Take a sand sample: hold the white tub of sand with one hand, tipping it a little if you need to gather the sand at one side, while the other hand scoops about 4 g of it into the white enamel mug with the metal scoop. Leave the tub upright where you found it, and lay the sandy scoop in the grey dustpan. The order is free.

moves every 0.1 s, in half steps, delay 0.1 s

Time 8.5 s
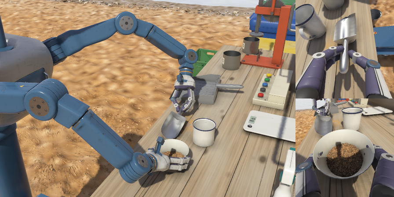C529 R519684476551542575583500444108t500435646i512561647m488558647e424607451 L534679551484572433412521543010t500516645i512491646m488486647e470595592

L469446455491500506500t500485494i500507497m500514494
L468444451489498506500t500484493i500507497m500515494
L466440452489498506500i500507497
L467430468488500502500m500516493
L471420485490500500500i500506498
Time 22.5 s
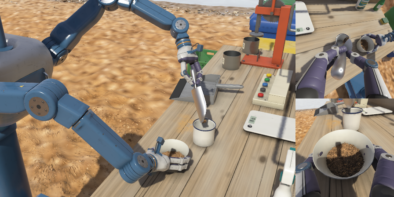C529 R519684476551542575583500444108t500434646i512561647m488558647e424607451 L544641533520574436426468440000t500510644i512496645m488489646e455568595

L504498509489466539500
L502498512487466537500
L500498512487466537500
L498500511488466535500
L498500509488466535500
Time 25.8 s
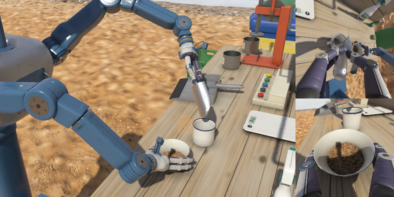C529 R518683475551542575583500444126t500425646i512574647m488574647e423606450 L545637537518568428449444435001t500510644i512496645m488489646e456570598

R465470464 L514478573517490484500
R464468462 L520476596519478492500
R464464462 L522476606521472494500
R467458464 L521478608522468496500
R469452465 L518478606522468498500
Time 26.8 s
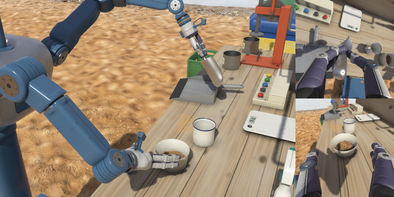C529 R504663454551542575583500444126t500424646i512574647m488574647e414585439 L559629584549582469471482406001t500511644i512496645m488489646e446573615

L511510608526466499500
L508522604527466501500
L505534599527466503500
L499546588526468509500i500499500m500520490
L493552571523472514500
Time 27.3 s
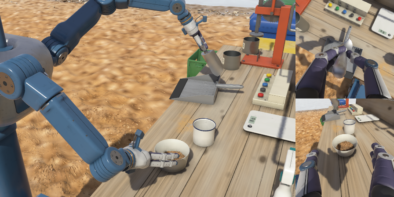C529 R503661453551542575583500444126t500424646i512574647m488574647e413584439 L565635614552585506502506400001t500511644i512495646m488489646e450577614

L489544547517480513500
L486532531512486512500m500519490
L485514515507492507500
hold
hold
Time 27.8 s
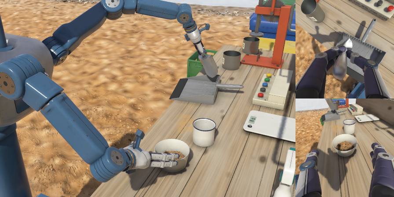C529 R504661453551542575583500444126t500424646i512574647m488574647e413584439 L565645623542588522514518403001t500511644i512495645m488489646e456580609

hold
L478510510m500518491
L470528516502498500500t500492496m500516492
L465540521500496500500
L463542521500496502500t500493497i500498500m500515493
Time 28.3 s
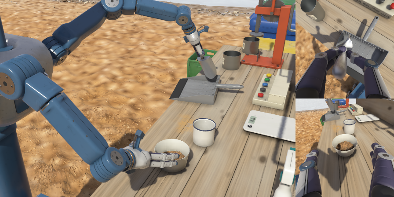C529 R504661453551542575583500444126t500424646i512574647m488574647e413584439 L563649625542588523514519403001t500511644i512495645m488489646e454582613

L466540513502496502500t500494497m500514493
L467538500504494501500t500494498m500514494
L462530491509492502500i500498501
L453528487511490504500
L451528487509490504500i500496502
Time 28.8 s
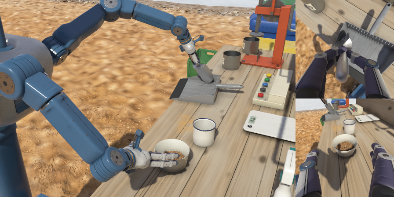C529 R504661453551542575583500444126t500424646i512574647m488574647e413584439 L558658625541587528518522404002t500512645i512496644m488489646e453584617

L451530491509490504500m500514493
L454532493509488504500i500494503m500514493
L456534492509486504500
L460534493507486505500
L464534495507486503500
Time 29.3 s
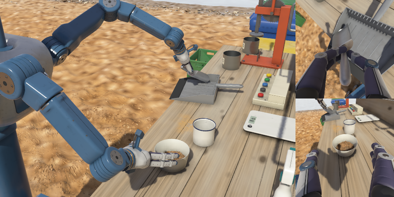C529 R503661453551542575583500444126t500424646i512574647m488574647e413584439 L549667620536585539527531409003t500513645i512497643m488488647e452584618

L467534496507488503500
L469534498505488503500t500492496i500491504m500515493
L474530501502488502500
L478524502502490502500t500494497m500514494
L480522504502490502500t500495498i500490505m500513495
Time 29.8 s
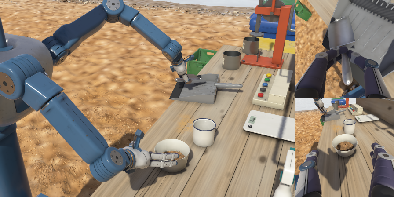C529 R504661453551542575583500444126t500424646i512574647m488574647e413584439 L544678617531583547537536414002t500512645i512499643m488487647e457585612

L482520503500490502500
L482518503500492500500m500513494
L485516505502494500500i500501499m500512495
L485510507502496500500i500503498m500500501
L489506508t500499500
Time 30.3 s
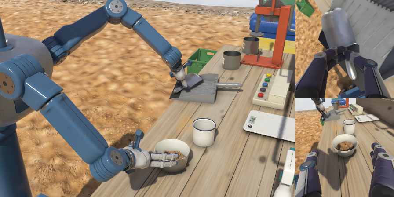C529 R503661453551542575583500444126t500424646i512574647m488574647e413584439 L542682616528582550542537417000t500509644i512493646m488496643e459585608

hold
Li500500501
Lm500501500
Lt500501500
L487498507t500509502i500490502m500492502
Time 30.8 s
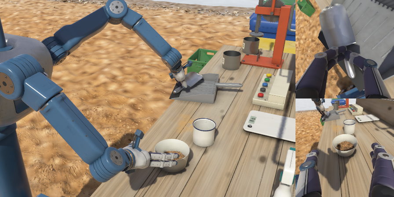C529 R503661453551542575583500444126t500424646i512574647m488574647e413584439 L542683616528581551543537417000t500508644i512495645m488493645e460585608

L484494503t500523503i500473503m500480503
L484490503t500535502i500468502m500466502
L484486501t500529500i500469500m500473501
L484478501t500518499m500479499
L484472503
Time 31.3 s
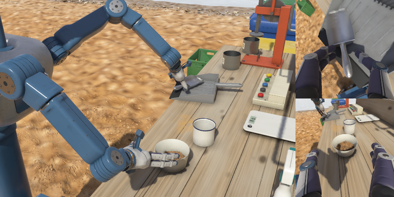C529 R504661453551542575583500444126t500424646i512574647m488574647e413584439 L540682615528582550542537417063t500542646i512461648m488463648e458584609

L484466503i500496499m500494499
L480458504
L472450501
L462444501
L453438499500498502500
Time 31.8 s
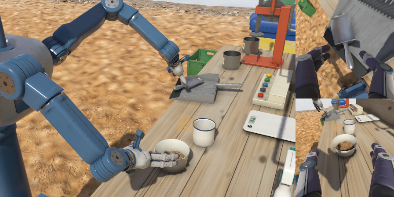C529 R504661453551542575583500444126t500424646i512574647m488574647e413584439 L538673613528582550542537417074t500546646i512455647m488455647e454582613

L451436499
L458448502
L467464506
L477480508
hold
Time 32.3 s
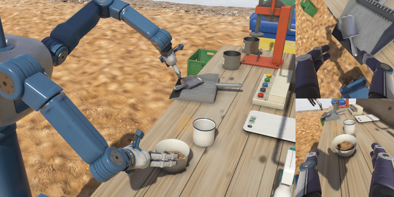C529 R503661453551542575583500444126t500424646i512574647m488574647e413584439 L530659611528582550542536417075t500546646i512455647m488455647e445581623

hold
hold
hold
hold
hold
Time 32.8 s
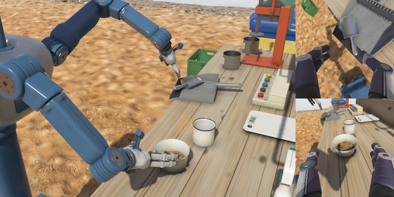C529 R504661453551542575583500444126t500424646i512574647m488574647e413584439 L529659610527582551543537417075t500546646i512455647m488455647e445581623

hold
hold
hold
hold
hold
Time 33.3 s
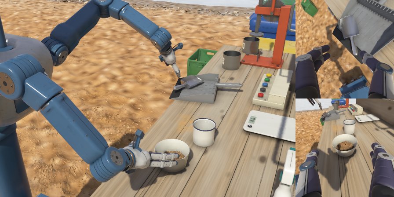C529 R504661453551542575583500444126t500424646i512574647m488574647e413584439 L529659610527582551543537417075t500546646i512455647m488455647e445581623

done
